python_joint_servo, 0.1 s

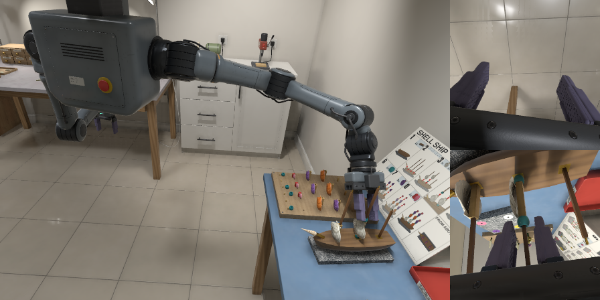R joints 68 54 108 70 54 12 -55, -109 -850 905, -61 -20 -76, 32 -95 -1, 27. L joints 0 2 15 99 10 -99 -25, 415 369 710, 0 0 -100, 0 100 0, 94. Torso joints 387. Base. Camera -758 -571 1430, 84 18 -51, 25 -97 6
right.servo_j([1.188, 0.946, 1.882, 1.224, 0.934, 0.215, -0.957])
right.gripper.move(0.027)
left.servo_j([0.000, 0.029, 0.262, 1.726, 0.170, -1.735, -0.430])
left.gripper.move(0.094)
torso.move(0.387)
base.move(0.000, 0.000, 0.000)

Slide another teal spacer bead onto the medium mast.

right.servo_j([1.217, 0.848, 1.834, 1.319, 0.955, 0.198, -0.952])
left.servo_j([0.003, 0.030, 0.263, 1.724, 0.170, -1.736, -0.431])
